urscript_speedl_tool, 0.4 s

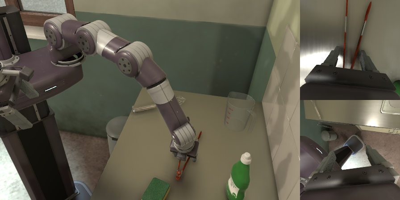R -332 444 551, 24 93 27, 11 25 -96, 94. L 135 772 671, 15 91 39, 94 0 -35, 63. Camera 789, 0 60 80, 100 0 0

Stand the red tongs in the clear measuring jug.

speedl(in_tool([-0.001, 0.001, 0.000, 0.00, 0.00, 0.00]), a=5) # right
rq_move(0) # right
speedl(in_tool([-0.001, 0.000, 0.003, 0.01, 0.01, 0.00]), a=5) # left
rq_move(255) # left
